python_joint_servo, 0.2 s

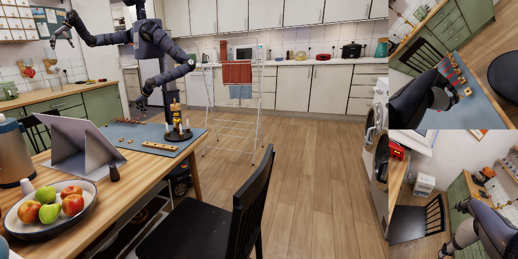R joints 85 19 -57 90 50 -103 54, 608 -59 1314, 0 0 -100, 100 1 0, 96, tips 15 -12 123, 21 106 124, 4 106 125, -13 107 122, -28 104 102. L joints -41 28 16 114 68 -63 -73, 238 309 859, 0 0 -100, -53 85 0, 0, tips 15 -40 124, 16 -56 125, 6 -44 65, -10 -41 57, -22 -41 52. Torso joints 866. Base. Camera 681 1790 1270, -46 -82 -35, -86 51 -7
right.servo_j([1.480, 0.324, -0.990, 1.573, 0.864, -1.799, 0.947])
right.gripper.move(0.096)
right.move_thumb(0.015, -0.012, 0.123)
right.move_index(0.021, 0.106, 0.124)
right.move_middle(0.004, 0.106, 0.125)
right.move_ring(-0.013, 0.107, 0.122)
right.move_little(-0.028, 0.104, 0.102)
left.servo_j([-0.713, 0.486, 0.285, 1.994, 1.191, -1.093, -1.272])
left.gripper.move(0.000)
left.move_thumb(0.015, -0.040, 0.124)
left.move_index(0.016, -0.056, 0.125)
left.move_middle(0.006, -0.044, 0.065)
left.move_ring(-0.010, -0.041, 0.057)
left.move_little(-0.022, -0.041, 0.052)
torso.move(0.866)
base.move(0.000, 0.000, 0.000)

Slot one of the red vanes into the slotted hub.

left.servo_j([-0.790, 0.540, 0.433, 2.011, 1.320, -1.129, -1.292])
left.move_thumb(0.016, -0.048, 0.122)
left.move_index(0.017, -0.049, 0.123)
left.move_middle(0.006, -0.045, 0.063)
left.move_little(-0.021, -0.041, 0.051)
